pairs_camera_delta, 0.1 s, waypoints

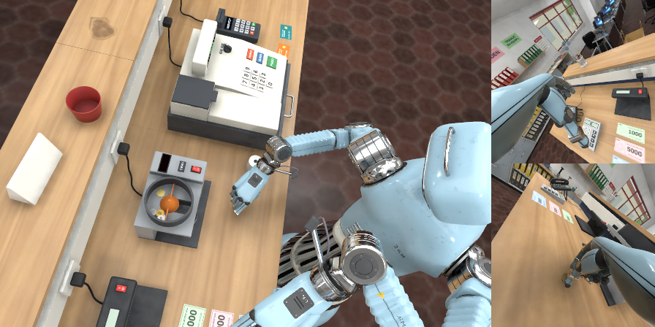R -9 148 1313, -16 43 89, -62 66 -43, 10, tips 17 64 127, 16 113 127, 7 70 82, -9 63 71, -21 61 62. L 19 290 706, -16 43 89, 80 -47 38, 108, tips 16 -23 126, 25 -155 127, 7 -155 127, -11 -156 122, -28 -156 103. Camera 1256, 16 -43 -89

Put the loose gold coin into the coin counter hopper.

R: position x=-1 y=+4 z=+9 rotation rx=+0.0 ry=-0.2 rz=+0.0 grip=-2 thumb thumb_x=-1 thumb_y=+1 thumb_z=+0 index index_x=+0 index_y=+0 index_z=+0 middle middle_x=+0 middle_y=-1 middle_z=+0 ring ring_x=+0 ring_y=+0 ring_z=+0 little little_x=+1 little_y=+0 little_z=-1 | L: position x=+0 y=+0 z=+0
